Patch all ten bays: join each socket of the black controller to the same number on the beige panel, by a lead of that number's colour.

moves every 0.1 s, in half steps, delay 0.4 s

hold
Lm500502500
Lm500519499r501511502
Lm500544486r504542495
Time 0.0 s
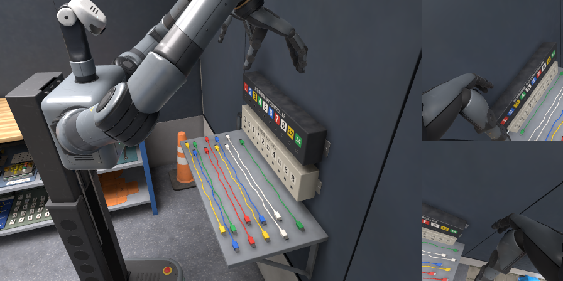C532 R537558428500600500600500497096t517487622i529606624m506607625r482607621e463559373 L524576548500600500400500503096t517513622i529394623m506393625r482393621e443584593

Li500501500m500555464r505563468
Lm500541457r504551450
Lm500518469r501524457
hold
Lm500501494r500501493
Lm500500496r500499495
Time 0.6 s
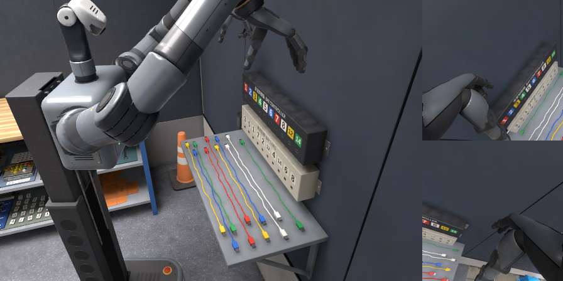C532 R537558428500600500600500497096t517487622i529606624m506607625r482607621e463559373 L524576548500600500400500503075t517513622i529395624m506447600r487449603e443584593

Rm500498500 Lm500500497
Rm500481499r501490501
Rm500456486r504458495
Ri500499500m500445464r505437468
Rm500459457r504449449
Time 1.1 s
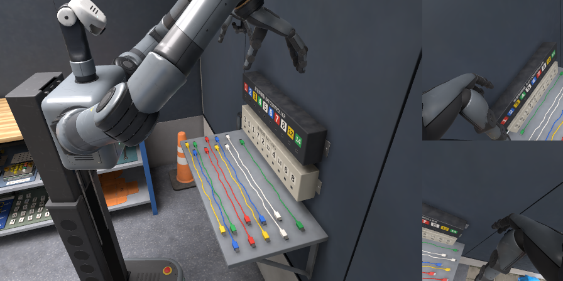C532 R537558428500600500600500497096t517487622i529606624m506607625r482607621e463559373 L524576548500600500400500503071t517513622i529395624m506456576r487460568e443584593

Rm500482469r501477454
hold
Rm500499494r500500492
Ri500499501m500500496 Li500501501
R474522501t500506502i499489502m500500497 L490508500t500494502i499511502
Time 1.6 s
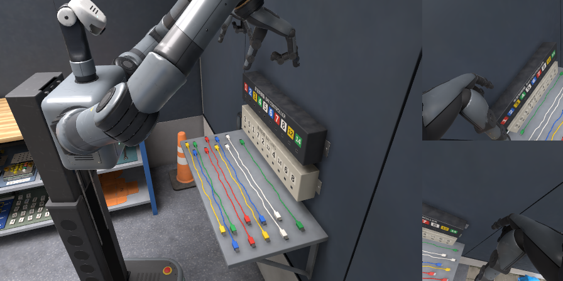C532 R537558428500600500600500497072t517487622i529605624m506546586r487541581e463559373 L524576548500600500400500503071t517513622i529395624m506456575r487460567e443584593

R432558501t500511502i498484502 L476518501t500489502i498517502
R414570500t500512501i499487500 L468522501t500488501i499513500
R420560500t500512500i499491499 L468518499t500488500i499509499
R448540502t500510500i499490500 L478512499t500490500i499510500
R482518503t500512500i499488500 Lt500488500i499512500
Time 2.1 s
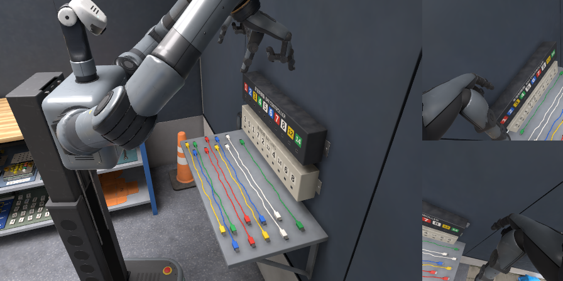C532 R533562428500600500600500497065t517490623i528598625m506544575r487540567e462560372 L523578549500600500400500503065t517510623i528402625m506456575r487460567e441584593

Rt500512500i499488500 Lt500488500i499512500
Rt500510500i499488500 Lt500490500i499512500
Rt500509500i499488500 Lt500491500i499512500
R496498498t500507500i500495500 L496498498t500493500i500505500
Rt500508500i500496500 Lt500492500i500504500
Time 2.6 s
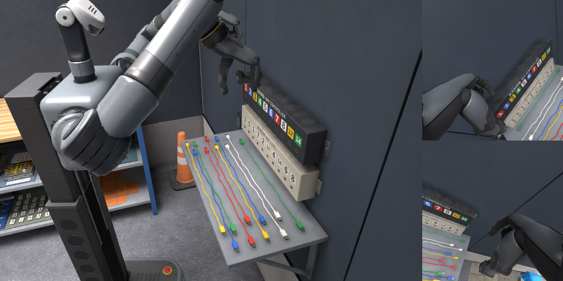C532 R519573428501600500600499497036t517509624i526579625m506544575r487540567e452565361 L517581548500600500400500503036t517491624i526422625m506456575r487460567e433584595

R496496498t500499500i500497500 L496498498t500501500i500503500
R498498498t501514497i499482495m500500498r500500498 L498498498t501486497i499518495m500500498r500500498
Rt500503500i500499500m500500499r500501500 Lt500497500i500501500m500501500r500500499
Rt499504500 Lt499496500
Rt499499501m500500501r500500501 L498500500t499501501m500500501r500500501
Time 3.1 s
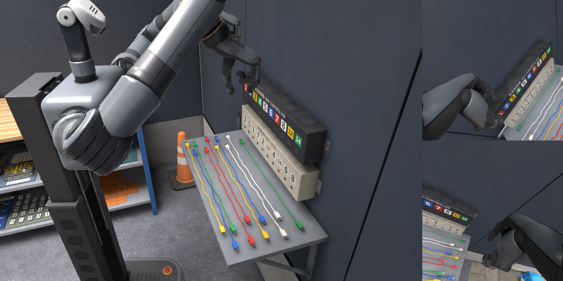C532 R519573428500600500600500497017t517522624i525567625m506544575r487540567e453565361 L517581548500600500400500503017t517478624i525433625m506456575r487460567e433584595

R498498500
Rt500501500 Lt500499500 B500500505
L500500500 B500500519
L500500502 B500500538
R500500506 B500500555
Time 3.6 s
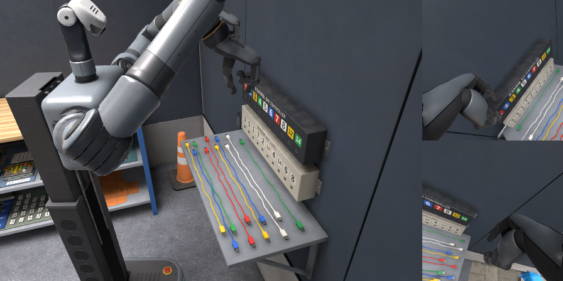C532 R519573428500600500600500497011t517527624i525564625m506544575r487541567e452565361 L517581548500600500400500503011t517473624i525436625m506457575r487460567e433584595

L498500508 B500500564
B500500565
B500500560
R500500496 B500500549
B500500533
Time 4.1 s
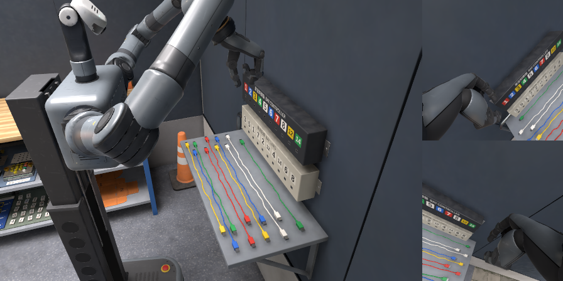C532 R523573443500600500600500509011t517527624i525565625m506544575r487540567e463565367 L507581562500600500400500491010t517473624i525435625m506456575r487460567e421584598

B499500514
R500500494 L502500494 B492500501
R500500494 B477500497
B462500498
B453500500
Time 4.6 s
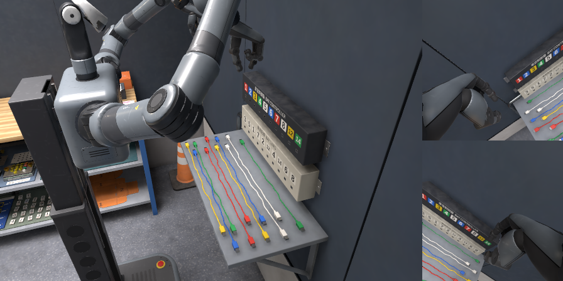C532 R526573468500600500596500527011t517527624i525565625m506544575r487540567e482565383 L488581582500600500404500473010t517473624i525435625m506456575r487460567e395584601

B453500501
B461500501
B476500501
hold
hold
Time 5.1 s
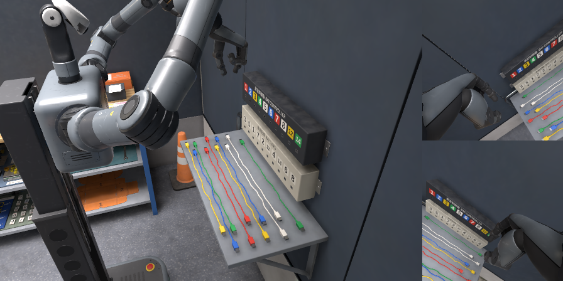C532 R510573462500600500596501527011t517527624i525565625m506544575r487540567e469565379 L473581576499600500404499474010t517473624i525435625m506456575r487460567e381584597

hold
hold
hold
hold
hold
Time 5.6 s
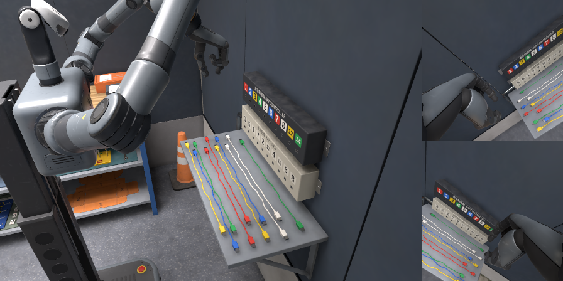C532 R503574460500600500596500527011t517527624i525565625m506544575r487540567e458565376 L465582574499600500404499473010t517473624i525435625m506456575r487460567e370584594

hold
L510504502
hold
R494502500 L494500498
R494514498e500516500 L492512498e500516500
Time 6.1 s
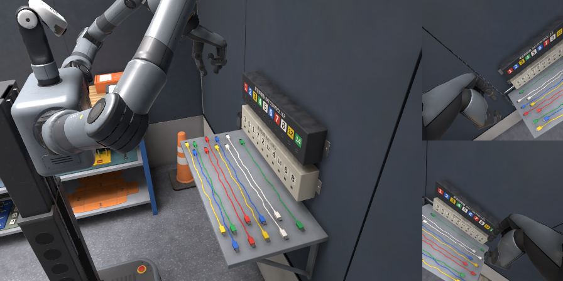C532 R501573460500600500596500527011t517527624i525565625m506544575r487540567e458565376 L463581574500600500404500473010t517473624i525435625m506456575r487460567e370584594

R498530498e500534500 L498532500e500534500
R502544500e500544500 L504546500e500544500
R504548502e500544498 L504548502e498546500
R502544502e500542500 L500544500e498542500
R498528500e500534502 L498528500e502532500
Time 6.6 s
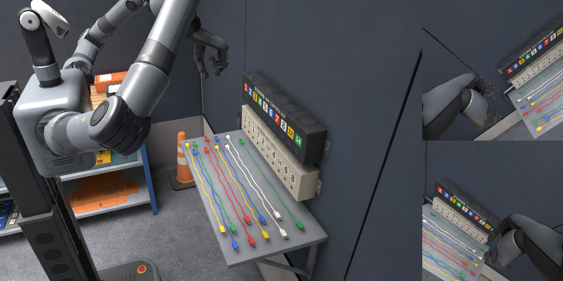C532 R501576460500600500596500527011t517527624i525565625m506544575r487540567e458566376 L463583574500600500404500473010t517473624i525435625m506456575r487460567e370585594

R496510498 L496510500
hold
R500500500
hold
hold
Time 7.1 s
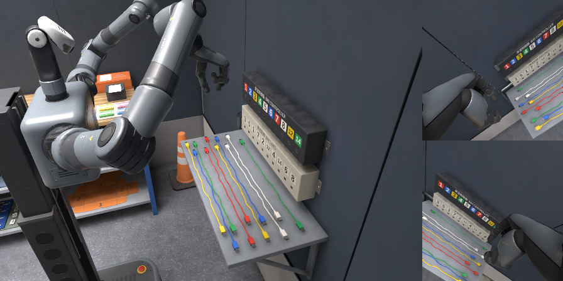C532 R502586460500600500596500527011t517527624i525565625m506544575r487540567e458577376 L464594574500600500404500473010t517473624i525435625m506456575r487460567e370596594

hold
L502504500
L508512502502500500500
L516524507506502500500e512520505
L524536509508504498500e518536507
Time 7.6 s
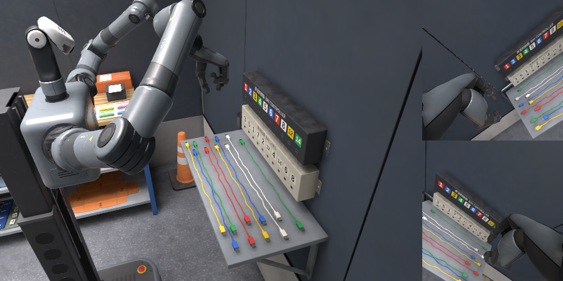C532 R502586460500600500596500527011t517527624i525565625m506544575r487540567e458577376 L464594574500600500404500473010t517473624i525435625m506456575r487460567e370597594

L530550509510504498500e520546507
L536562506512504499500e526550505
L538570500514506497500e530560503
L540574494516510495500e530570499
L541580486518512495500e530578495
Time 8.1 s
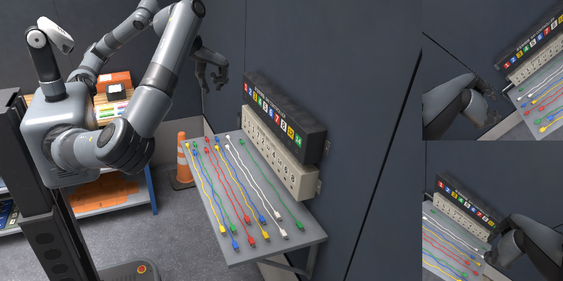C532 R502586460500600500596500527011t517527624i525565625m506544575r487540567e458578376 L468600576501600504403502475010t517473624i525435625m506456575r487460567e372601595

L541582474518512491500e533584488
L538580462519514489500e529590481
L532574457519512487500e527598471
L526568463519506487500e524600463
L521566481517498489500e516598457
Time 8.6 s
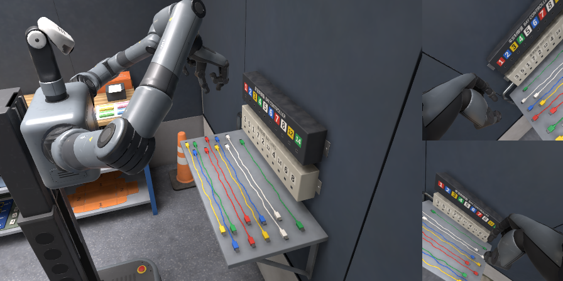C532 R502586460500600500596500527011t517527624i525565625m506544575r487540567e458578376 L479620575505598518402508484010t517473624i525435625m506456575r487460567e380618595

L514570505514486493500e510594448
L505576524514476497500e505592442
L495578528516472501500e499586436
L485580523516470505500e497580432
L477576515516470507500e493570430
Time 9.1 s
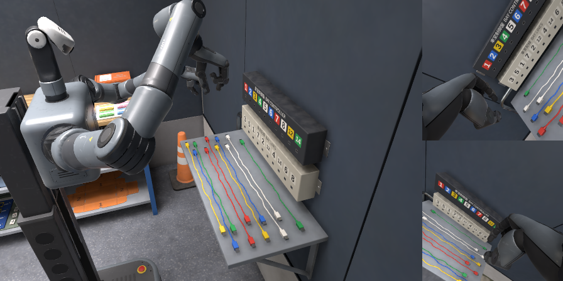C532 R502586460500600500596500527011t517527624i525565625m506544575r487540567e458578376 L487639567517593533403521491010t517473624i525435625m506456575r487460567e387644587

L472570505518472509500e491562428
L468560497518474511500e491552430
L464552492514476511500e491544434
L466542490514478509500e491536438
L469534489512480509500e491530444
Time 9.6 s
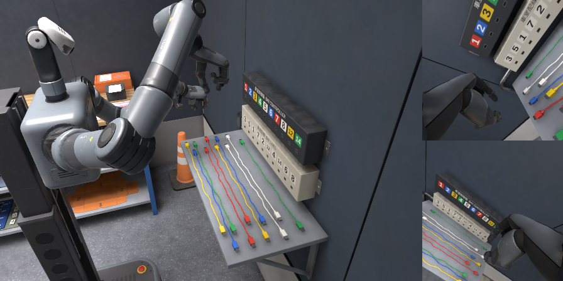C532 R502586460500600500596500527011t517527624i525565625m506544575r487540567e458578376 L483659574504588548408521468010t517473624i525435625m506456575r487460567e387666569

L470526489510482506500e492522452
L474520491508484504500e494516462
L480514493506488504500e495512472
L486508495504492502500e499506482
L492504498
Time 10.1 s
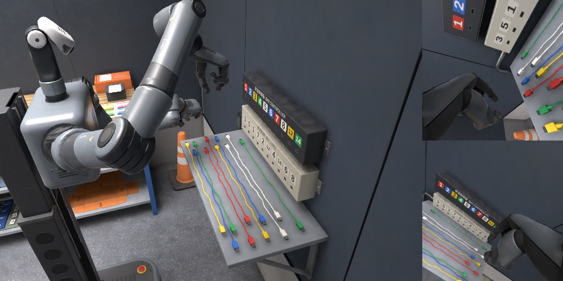C532 R502586460500600500596500527011t517527624i525565625m506544575r487540567e458578376 L474671571486581557414518452010t517473624i525435625m506456575r487460567e384678552

L498502500500498502500
L500500500
hold
hold
hold
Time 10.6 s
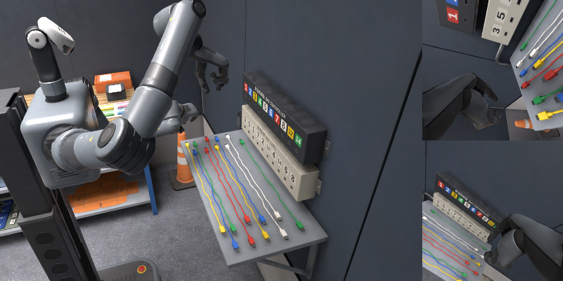C532 R502586460500600500596500527011t517527624i525565625m506544575r487540567e458578376 L469674570479579558418519446010t517473624i525435625m506456575r487460567e382681545

hold
L502500502
L504502504
hold
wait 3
R502502502502500500500
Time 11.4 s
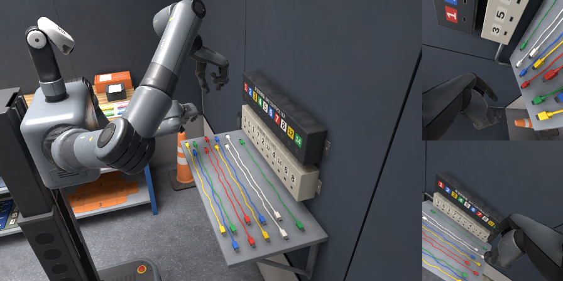C532 R502586460500600500596500527011t517527624i525565625m506544575r487540567e458578376 L470674570479579558418518446010t517473624i525435625m506456575r487460567e383680545

R504506510506502500500
R507512520512502501500
R511518531518504503500
R514524541524506503500
R518528549530508505500
R517530557538508508500
R515532565543510512500e518538503
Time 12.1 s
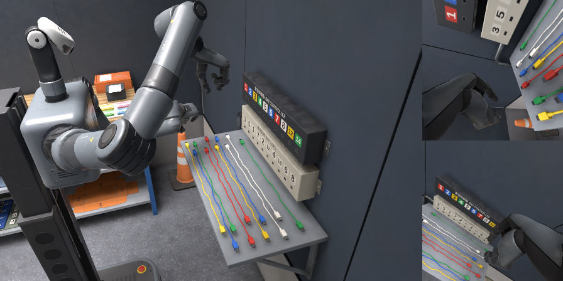C532 R502587463500600504597499526011t517527624i525565625m506544575r487540567e458579376 L470674571479579558418518446010t517473624i525435625m506456575r487460567e383680545

R513534569549512516500e520546503
R513534573555514521500
R509532572563514525500
R505528570569516531500
R501522566572518537500
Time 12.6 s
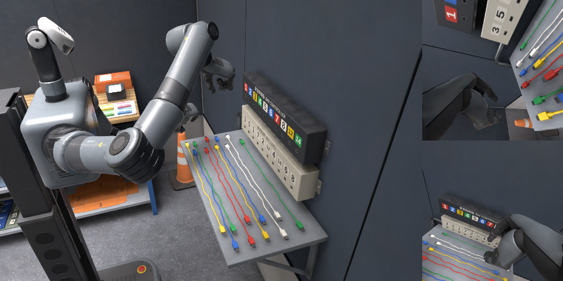C532 R506595478494594534598499518011t517527624i525565625m506544575r487540567e462585377 L470674571479579558418518446010t517473624i525435625m506456575r487460567e383681545

R501514558576518546500
R502508546582516552500e502578494
R501502530585516558500e494586492
R501490516587514564500e490582492
R498476506591508566500e488582497
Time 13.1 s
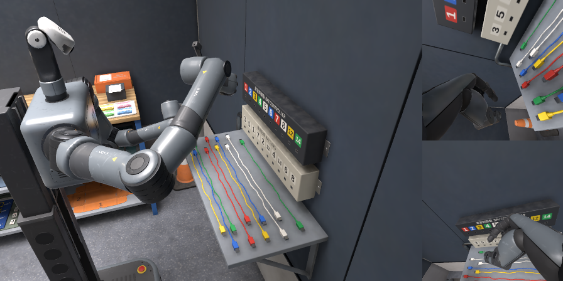C532 R508602499483555581598518508011t517527624i525565625m506544575r487540567e466599377 L470674571479579558418518446010t517473624i525435625m506456575r487460567e383680545

R498462496595502566500e490582508 L498500500
R505448484599500565500
R516446467601500565500
R528456447601500567500e485588531
R543476428601502567500e478590535
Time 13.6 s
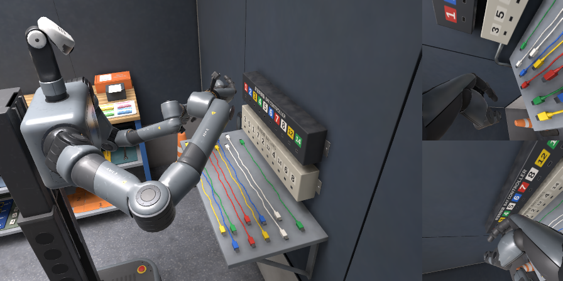C532 R508597507487471595577557528011t517527624i525565625m506544575r487540567e465621376 L470674570479579558418518446010t517473624i525435625m506456575r487460567e383681545

R554502412601508565500e474584535
R559530403599512565500e472576535
R557558399595516562500e468570533
R551582396591520560500e464566532
R541604400585524558500e460562534
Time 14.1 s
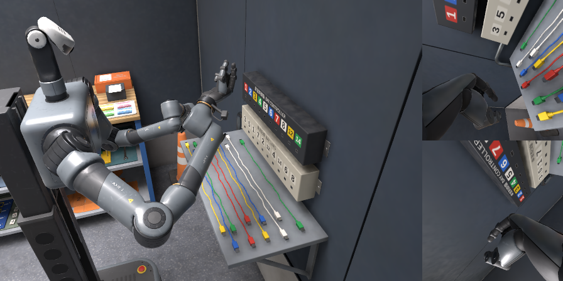C532 R516583494529410533543543579011t517527624i525565625m506544575r487540567e461642382 L470674571479579558418518446010t517473624i525435625m506456575r487460567e383680545

R526620407579526556500e458558534
R512628416576530552500e458552532
R498634422572534549500e456548532
R483636425570536549500e453544530
R471638425570538547500e449542528
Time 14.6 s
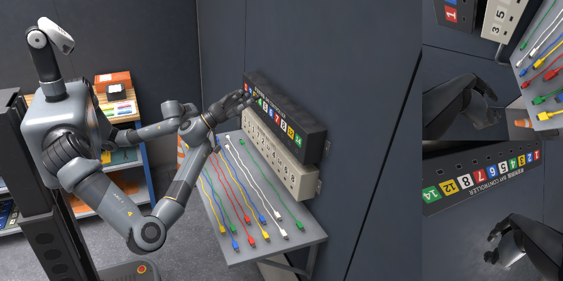C532 R532602463573448456547491588011t517527624i525565625m506544575r487540567e452660390 L470674571479579558418518446010t517473624i525435625m506456575r487460567e383680545

R459634424570540543500e443540523
R453622426564542537500e441536519
R455602434557540529500e445528515
R458582446547536522500e453522512
R464564458537530518500e462516508
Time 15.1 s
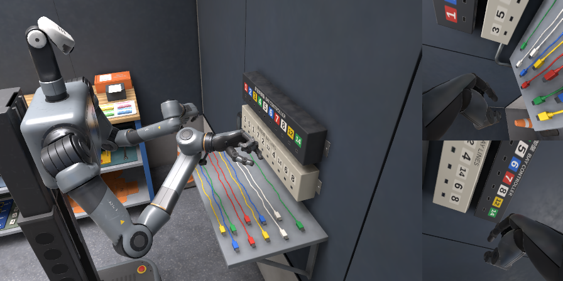C532 R529641440560525424580470553011t517527624i525565625m506544575r487540567e439672397 L470674571479579558418518446010t517473624i525435625m506456575r487460567e383680545

R469548469527524513500e470512507
R477532477518516509500e480508505
R487518485510510504500e488504501
hold
hold
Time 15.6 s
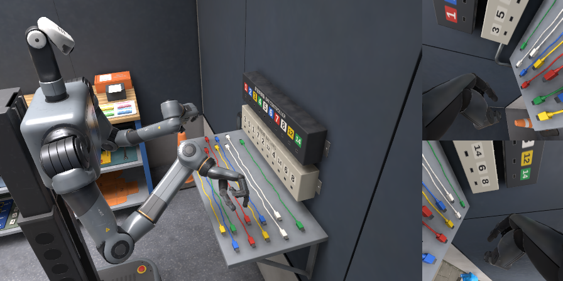C532 R516669423522572434597478508011t517527624i525565625m506544575r487540567e424680400 L470674571479579558418518446010t517473624i525435625m506456575r487460567e383680545

hold
hold
hold
R502502502
R504502504
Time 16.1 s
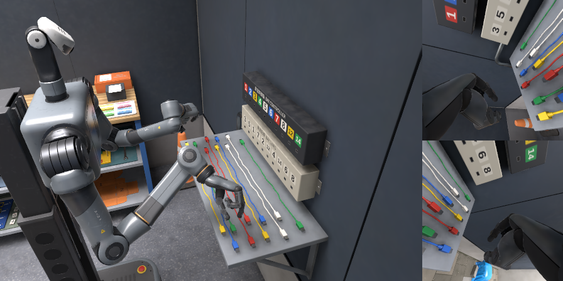C532 R513674420513579440598482498011t517527624i525565625m506544575r487540567e421681400 L470674571479579558418518446010t517473624i525435625m506456575r487460567e383680545

hold
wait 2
R517514517 L522512505
R540530536 L549528512
R565546557 L577544520500502498500
R579558570 L593554522
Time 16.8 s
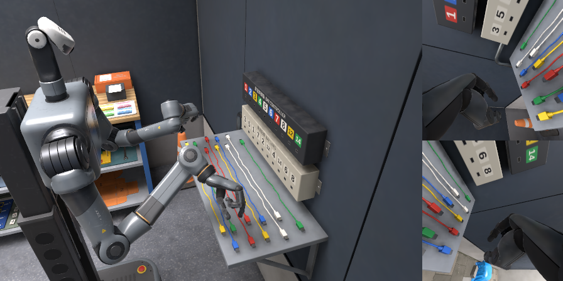C532 R513674420513579440598482498011t517527624i525565625m506544575r487540567e422681401 L470674571479579558418518446010t517473624i525435625m506456575r487460567e383680545

R585560574502498500500 L599558523
R585560574e564474549 L601556523
R587558572e576460538 L601552525500504498500
R589554566e578452542 L601548525
R584542550502498500500e570450537 L587538522
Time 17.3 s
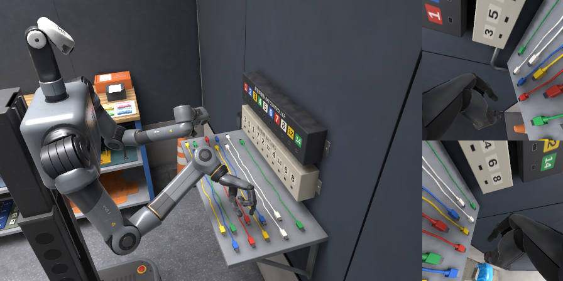C532 R526683431513578439598482497011t517527624i525565625m506544575r487540567e430679409 L485683574479578558418518446010t517473624i525435625m506456575r487460567e392679545

R568530535e555454533 L569526519
R547516518 L545514512
R528508509 L528506505
R514502505 L512502503
hold
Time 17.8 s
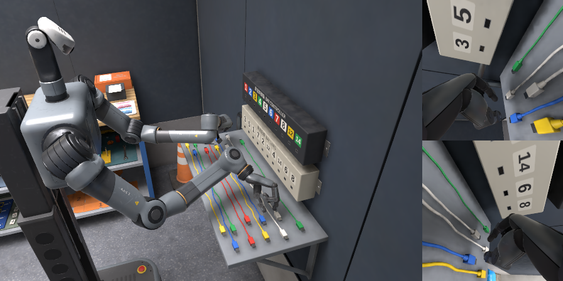C532 R549698449513578439598483498011t517527624i525565625m506544575r487540567e450668421 L511696581479578559417518447010t517473624i525435625m506456575r487460567e412670544

hold
hold
hold
hold
R496510498498502498500 L500512498498498498500
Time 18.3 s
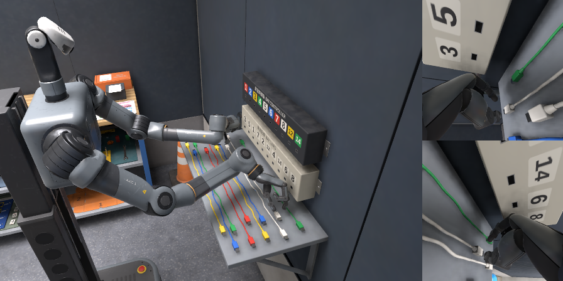C532 R556700452513579440598482499011t517527624i525565625m506544575r487540567e455663426 L518699583480579559417519447010t517473624i525435625m506456575r487460567e418666543

R494522496498504496500 L500526498498496498500
R496528498 L500530498
R498526500 L500528498
R500518500 L500522500
R500512500 L498516502
hold
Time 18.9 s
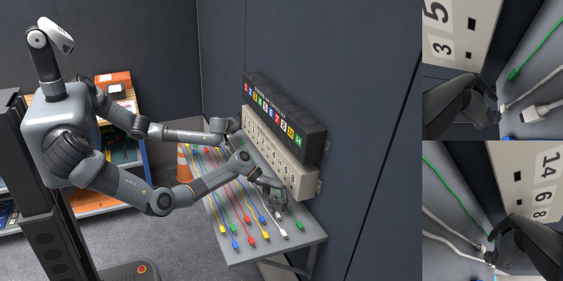C532 R556704452514578439598480497011t517527624i525565625m506544575r487540567e454663426 L518702582480579558418519446010t517473624i525435625m506456575r487460567e418666543

hold
Rt502500500 L502500498
hold
hold
hold
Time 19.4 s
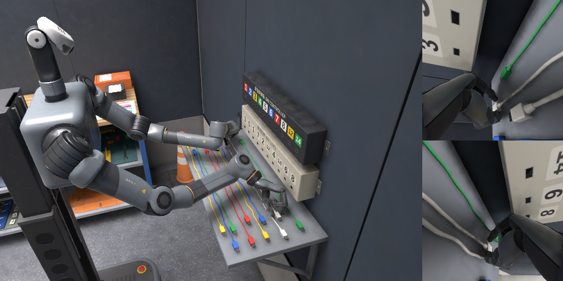C532 R556707452514578439598480497010t515528623i525565625m506544575r487540567e454663427 L518707582480579558418519446010t517473624i525435625m506456575r487460567e418666542

R500506500t503500501 L500502500
L500504500
hold
R500508498t504499500
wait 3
Rt505499501
L502502500
hold
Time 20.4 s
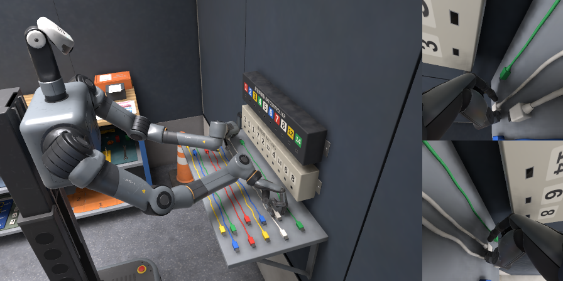C532 R555707452514578439598480497010t516528623i525565625m506544575r487540567e454663427 L518707582480579558418519446010t517472624i525435625m506456575r487460567e418666542

L504502500
Rt505498500 Lt501500500
hold
hold
R500510500
Rt505498501
hold
Rt506498501
hold
R500512500
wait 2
R502514500t506497501
Lt501501501
R500514500
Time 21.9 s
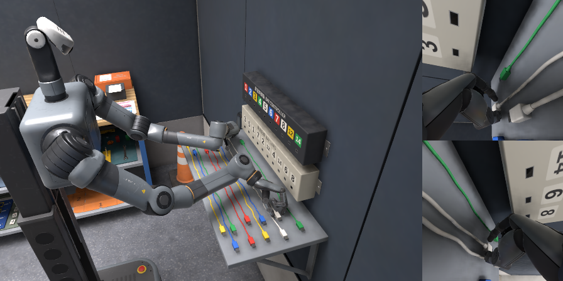C532 R555707452514578439598480497010t516528623i525565625m506544575r487540567e454663427 L518707582480579558418519446010t517472623i525435625m506456575r487460567e419666542

L502504500
Rt507498501
hold
L502502500t500502500
L502500500
Rt507497500
hold
Rt508497500 Lt500499500
hold
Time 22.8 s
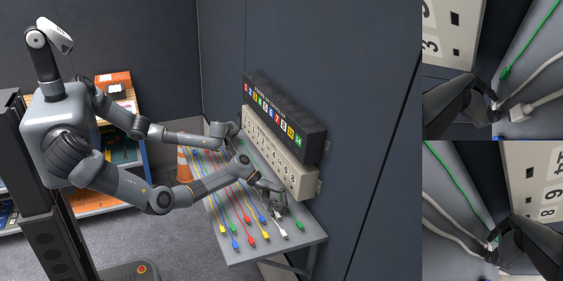C532 R556707452514578439598480497010t516528624i525565625m506544575r487540567e454663427 L518707582480579558418519446009t517472624i525435625m506456575r487460567e419666542

Rt504500501i499496500 L504502502t500495500i500504500
R500514502t502503501i500494500 Lt500493500i500506500
R502514504t501503501i499494500 L506502502i500506500
Rt502504500i499494499 Lt500494500i500506500
R502512500500500500500t503506500i499494500 Lt500495498i499505498m500500499
Rt504507500i499494500 Lt501490497i499510496m500500497r500500497
Rt505506499i500496498 Lt502484494i499515493
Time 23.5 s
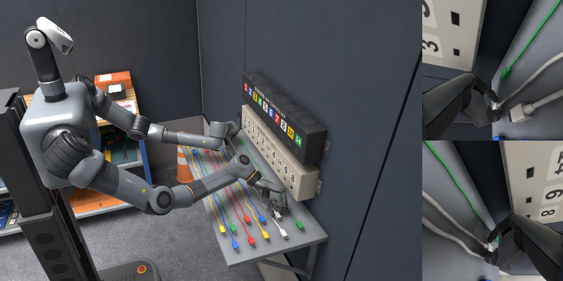C532 R555707452514578439598480497008t515528623i525562625m506544575r487540567e454663428 L518707582480579558418519446006t517469624i525438625m506456575r487460567e419666542

Rt505513497i499489496m500500498r500500498 Li499515494m500500497r500500497
R500506498t506519495i499483493m500500497r500500497 L502496498t504484495i499516494m500500497r500500497
R494482500500498500500t506520495i499481493m500500497r500500497 L498474494500502500500m500500497r500500497
R486452501500492500500m500500497r500500497 L493452486500508500500m500500497r500500497
R468420503502478500500t505516496i498484494m500500497r500500497 L481444475498522500500m500500497r500500497
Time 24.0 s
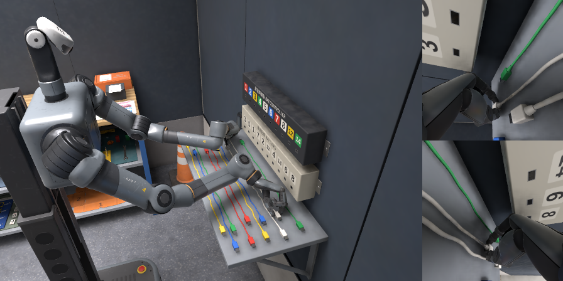C532 R556707453514578439598480498004t512530624i524556626m506544575r487540567e454663428 L519707583480579558418519446002t516467624i525441625m506456573r487460565e419665542

R448404504502464500500t505510497i499489496m500500497r500500497 L472446467498538498500
R439404511502456498500t505511497i499488495m500500497r500500497e463528424 L468456462498546498500m500500497r500499497e426532533
R441412523502452498500t505513497i499486495m500500497r500500497 L470466465498548498500
R450422542502450500500t505515496i499485494m500500497 L478472465498548498500m500500497
R459428558502450500500t505517495i499484493m500500497r500501498 L482472463498548498500m500499498r500499499
